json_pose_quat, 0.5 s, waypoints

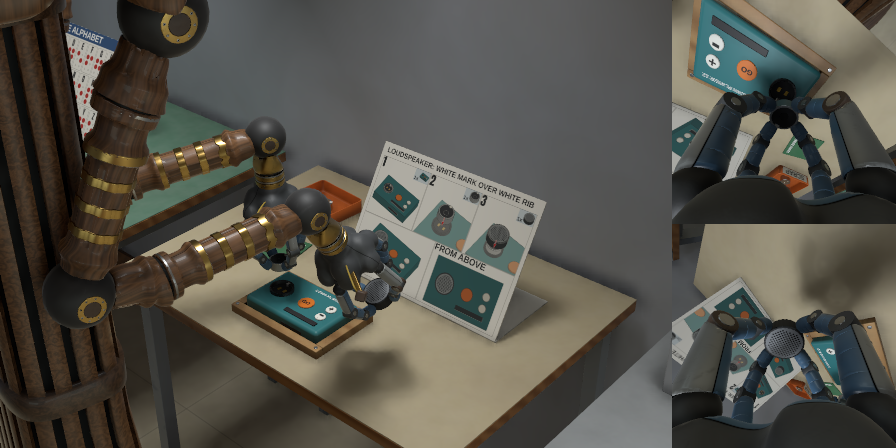R 469 -203 162, 55 5 -83, -37 91 -18, 54, tips 0 -36 178, 37 0 178, 0 37 178, -36 0 178. L 409 71 118, 5 -1 -100, -100 1 -5, 37, tips 0 28 179, 28 0 178, 0 -29 179, -29 0 179. Base. Camera -458 -1544 1286, 46 73 -51, 84 -54 -2
{"right": {"position": [0.469, -0.203, 0.162], "rotation": [0.287, -0.206, 0.935, -0.034], "gripper": 0.054, "thumb": [0.000, -0.036, 0.178], "index": [0.037, 0.000, 0.178], "middle": [0.000, 0.037, 0.178], "ring": [-0.036, 0.000, 0.178]}, "left": {"position": [0.409, 0.071, 0.118], "rotation": [0.014, -0.705, 0.709, -0.020], "gripper": 0.037, "thumb": [0.000, 0.028, 0.179], "index": [0.028, 0.000, 0.178], "middle": [0.000, -0.029, 0.179], "ring": [-0.029, 0.000, 0.179]}, "base": [0.000, 0.000, 0.000]}

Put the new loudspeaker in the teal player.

{"right": {"gripper": 0.039, "thumb": [0.001, -0.024, 0.173], "index": [0.021, -0.001, 0.171], "middle": [0.000, 0.021, 0.171], "ring": [-0.023, -0.001, 0.173]}, "left": {"position": [0.402, 0.059, 0.082], "rotation": [0.001, -0.760, 0.650, 0.001], "gripper": 0.023, "thumb": [0.000, 0.013, 0.171], "index": [0.008, 0.000, 0.168], "middle": [-0.001, -0.005, 0.167], "ring": [-0.005, 0.000, 0.167]}}
